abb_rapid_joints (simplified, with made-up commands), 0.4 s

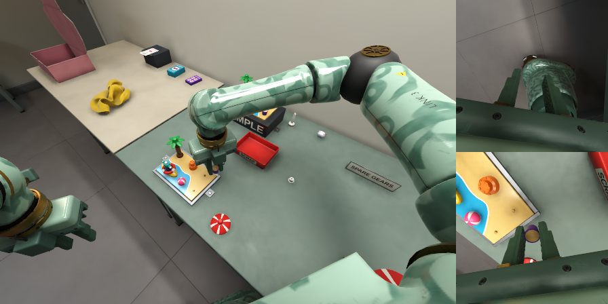R joints 102 28 -103 106 114 -93 100, 470 -93 67, 0 0 -100, 9 -100 0, 22. L joints 111 59 -110 133 114 -93 103, 379 232 93, -1 0 -100, 1 -100 0, 34. Torso joints 247. Base. Head -20 50. Camera 178 -26 497, 60 -22 -77, -34 -94 0
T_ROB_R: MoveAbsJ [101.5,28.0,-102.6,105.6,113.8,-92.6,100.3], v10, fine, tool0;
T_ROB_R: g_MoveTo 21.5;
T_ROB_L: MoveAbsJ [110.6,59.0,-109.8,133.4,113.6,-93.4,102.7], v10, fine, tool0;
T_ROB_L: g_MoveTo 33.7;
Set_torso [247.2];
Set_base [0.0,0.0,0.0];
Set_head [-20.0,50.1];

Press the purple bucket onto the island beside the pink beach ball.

T_ROB_R: MoveAbsJ [101.2,17.4,-103.0,102.0,113.6,-91.4,106.9], v200, fine, tool0;
T_ROB_R: g_MoveTo 0.2;
T_ROB_L: MoveAbsJ [110.5,59.2,-109.7,133.7,112.9,-93.2,102.9], v10, fine, tool0;
Set_base [0.2,0.2,0.0];
